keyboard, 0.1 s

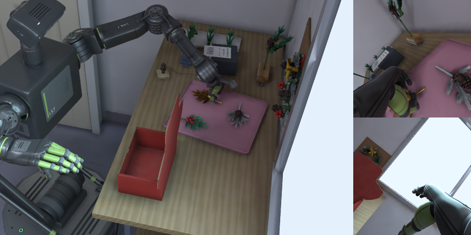R -242 927 746, 66 74 -12, 73 -67 -12, 96, tips 15 -12 123, 21 106 124, 4 106 125, -13 107 122, -28 104 102. L 219 1214 1363, -1 100 0, -48 0 -88, 10, tips 18 -29 106, 17 -65 107, 6 -43 74, -10 -40 66, -21 -39 60. Base. Camera 2051, 4 70 71, 100 -5 0

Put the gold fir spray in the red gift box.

L> f2
